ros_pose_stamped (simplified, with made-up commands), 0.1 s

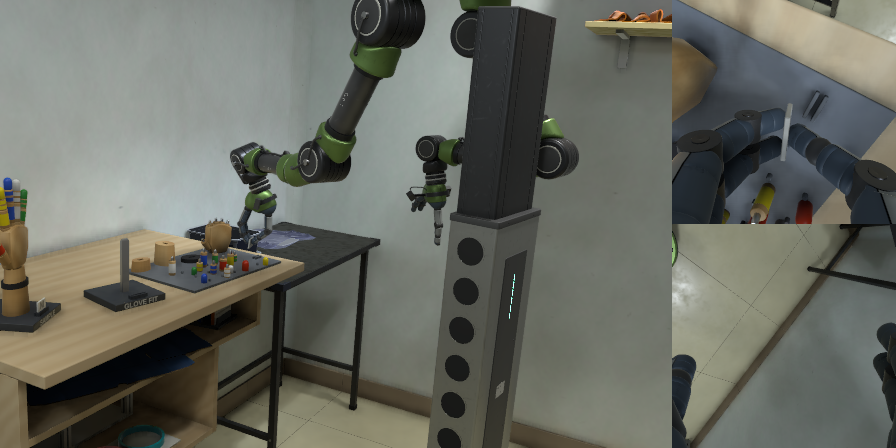R 209 -271 133, 33 -36 -87, 76 -44 48, 126, tips 0 -75 146, 12 74 147, -12 74 147. L 582 85 67, 22 6 -97, -88 -42 -23, 0, tips 0 10 145, 12 -6 146, -12 -7 146. Base. Camera -730 1457 552, 58 -79 -22, -79 -60 7
right_pose: {position: {x: 0.2089, y: -0.2705, z: 0.1333}, orientation: {x: 0.845, y: 0.470, z: 0.059, w: 0.249}}
right_gripper: {position: 0.1261}
right_thumb: {thumb_x: 0.0000, thumb_y: -0.0749, thumb_z: 0.1456}
right_index: {index_x: 0.0115, index_y: 0.0737, index_z: 0.1467}
right_middle: {middle_x: -0.0115, middle_y: 0.0737, middle_z: 0.1467}
left_pose: {position: {x: 0.5822, y: 0.0851, z: 0.0674}, orientation: {x: -0.840, y: 0.529, z: -0.078, w: 0.087}}
left_gripper: {position: 0.0000}
left_thumb: {thumb_x: 0.0000, thumb_y: 0.0101, thumb_z: 0.1448}
left_index: {index_x: 0.0115, index_y: -0.0065, index_z: 0.1464}
left_middle: {middle_x: -0.0115, middle_y: -0.0066, middle_z: 0.1464}
base: {forward: 0.0000, left: 0.0000, turn_left: 0.000}

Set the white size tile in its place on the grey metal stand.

right_pose: {position: {x: 0.2082, y: -0.2701, z: 0.1336}, orientation: {x: 0.845, y: 0.469, z: 0.059, w: 0.249}}
right_index: {index_x: 0.0115, index_y: 0.0736, index_z: 0.1468}
right_middle: {middle_x: -0.0115, middle_y: 0.0736, middle_z: 0.1468}
left_pose: {position: {x: 0.5695, y: 0.1438, z: 0.0983}, orientation: {x: -0.829, y: 0.518, z: -0.161, w: 0.134}}
left_gripper: {position: 0.0002}
left_thumb: {thumb_x: 0.0000, thumb_y: 0.0038, thumb_z: 0.1421}
left_index: {index_x: 0.0115, index_y: -0.0005, index_z: 0.1444}
left_middle: {middle_x: -0.0115, middle_y: -0.0003, middle_z: 0.1442}
base: {forward: -0.0002, left: 0.0000, turn_left: 0.000}
